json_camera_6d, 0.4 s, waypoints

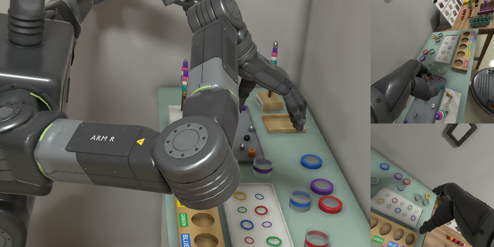R 143 -9 1123, -4 88 48, 100 0 8, 96, tips 15 -12 123, 21 106 124, 4 106 125, -13 107 122, -28 104 102. L 44 -111 1494, -21 92 33, -75 -37 55, 14, tips 15 -26 125, 15 -67 125, 7 -44 74, -10 -40 66, -21 -39 59. Base. Camera 1584, 4 -87 -48
{"right": {"position": [0.143, -0.009, 1.123], "rotation": [-0.072, -0.484, 0.872, 0.996, 0.004, 0.084], "gripper": 0.096, "thumb": [0.015, -0.012, 0.123], "index": [0.021, 0.106, 0.124], "middle": [0.004, 0.106, 0.125], "ring": [-0.013, 0.107, 0.122], "little": [-0.028, 0.104, 0.102]}, "left": {"position": [0.044, -0.111, 1.494], "rotation": [-0.630, 0.129, -0.766, -0.748, -0.369, 0.552], "gripper": 0.014, "thumb": [0.015, -0.026, 0.125], "index": [0.015, -0.067, 0.125], "middle": [0.007, -0.044, 0.074], "ring": [-0.010, -0.040, 0.066], "little": [-0.021, -0.039, 0.059]}, "base": [0.000, 0.000, 0.000]}

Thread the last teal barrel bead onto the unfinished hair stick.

{"right": {"position": [0.143, -0.009, 1.123], "rotation": [-0.072, -0.484, 0.872, 0.996, 0.003, 0.084], "gripper": 0.096, "thumb": [0.015, -0.012, 0.123], "index": [0.021, 0.106, 0.124], "middle": [0.004, 0.106, 0.125], "ring": [-0.013, 0.107, 0.122], "little": [-0.028, 0.104, 0.102]}, "left": {"position": [0.067, -0.048, 1.521], "rotation": [-0.854, -0.137, -0.502, -0.388, -0.474, 0.790], "gripper": 0.014, "thumb": [0.015, -0.026, 0.125], "index": [0.015, -0.067, 0.125], "middle": [0.007, -0.044, 0.074], "ring": [-0.010, -0.040, 0.066], "little": [-0.021, -0.039, 0.059]}, "base": [0.000, 0.000, 0.000]}
